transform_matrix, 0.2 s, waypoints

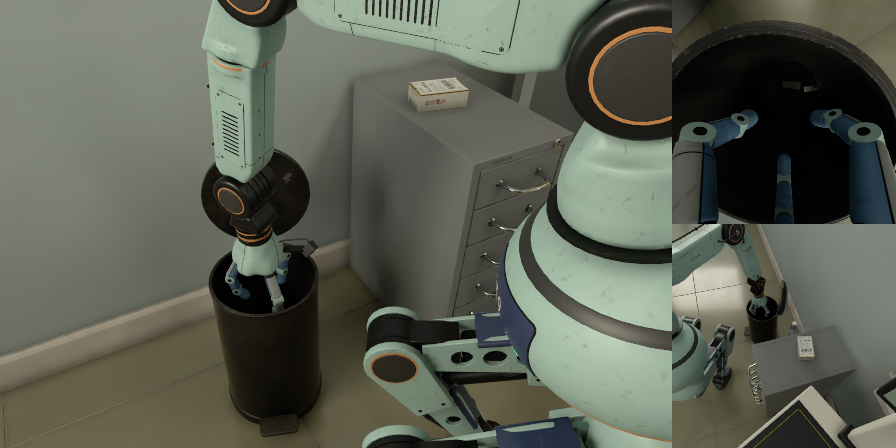R 392 -249 297, -5 -9 -100, 48 87 -10, 67, tips 0 -42 147, 36 21 147, -36 21 147. Camera 226 451 1005, 4 -79 -61, -100 -5 0
matrix: -0.876 0.480 -0.046 0.392 0.482 0.872 -0.087 -0.249 -0.002 -0.099 -0.995 0.297; gripper: 0.067; thumb: 0.000 -0.042 0.147; index: 0.036 0.021 0.147; middle: -0.036 0.021 0.147

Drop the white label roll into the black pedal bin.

matrix: -0.876 0.480 -0.046 0.391 0.482 0.872 -0.087 -0.248 -0.002 -0.099 -0.995 0.311; gripper: 0.068
